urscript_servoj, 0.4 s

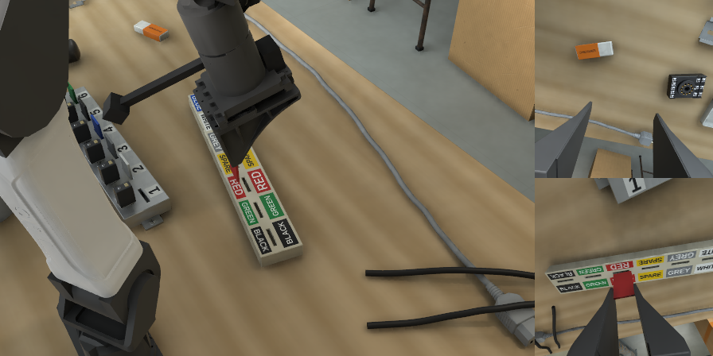R joints 31 -9 122 56 100 41, 268 -177 77, 25 -5 -97, 19 98 0, 24. L joints 0 24 78 78 89 1, 396 295 111, 1 -2 -100, -2 100 -2, 75. Camera 25 -660 565, 37 61 -70, 84 -55 -4
servoj([0.5419, -0.1615, 2.1330, 0.9754, 1.7493, 0.7195]) # right
rq_move(173) # right
servoj([0.0012, 0.4128, 1.3621, 1.3571, 1.5469, 0.0210]) # left
rq_move(0) # left

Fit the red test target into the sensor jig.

servoj([0.8717, -0.2707, 2.1794, 1.0673, 1.7826, 0.8984]) # right
rq_move(207) # right
